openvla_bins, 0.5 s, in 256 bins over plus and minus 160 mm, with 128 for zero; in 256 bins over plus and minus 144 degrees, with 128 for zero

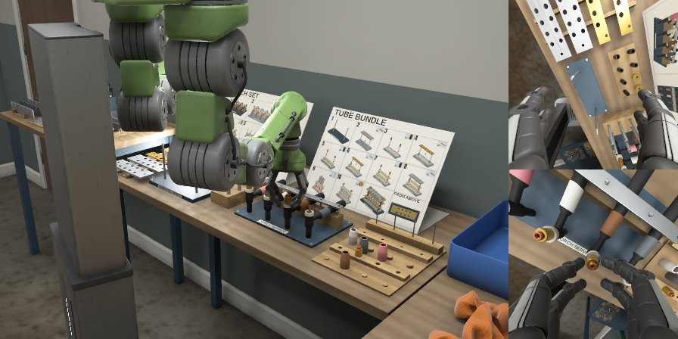R 89 83 1399, 0 93 36, 98 7 -20, 23, tips 19 -19 147, 18 19 147, -18 19 146, -18 -19 146. L -256 -159 1716, 0 93 36, 92 -14 37, 126, tips 18 74 147, 18 -74 147, -18 -74 147, -18 74 147. Base. Camera 1529, 0 -93 -35

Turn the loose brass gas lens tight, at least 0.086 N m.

133 128 128 128 112 122 0 128 135 126 128 118 125 128 119 126 128 137 126 128 128 128 128 128 128 255 128 128 128 128 128 128 128 128 128 128 128 128 128 128 128
